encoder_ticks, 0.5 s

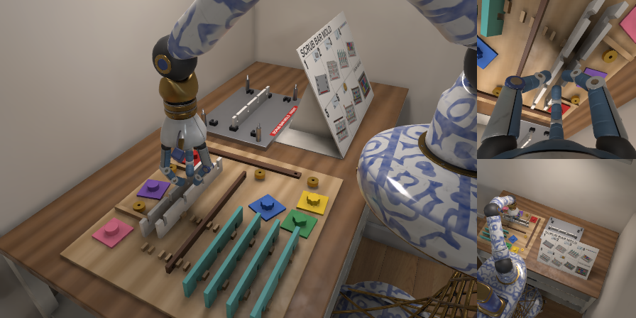R joints -40 49 -24 90 27 46 3, 536 206 77, 0 1 -100, 100 2 0, 21, tips 0 -19 147, 16 9 147, -16 9 146. Torso joints 575. Base. Camera 170 639 522, 40 -70 -59, -87 -48 -2
1596,2610,1772,3075,2354,2570,2079,21,0,-19,147,16,9,147,-16,9,146,575,0,0,2048

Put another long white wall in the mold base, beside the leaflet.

1596,2630,1776,3067,2355,2558,2083,21,0,-19,147,16,9,147,-16,9,147,576,0,0,2048
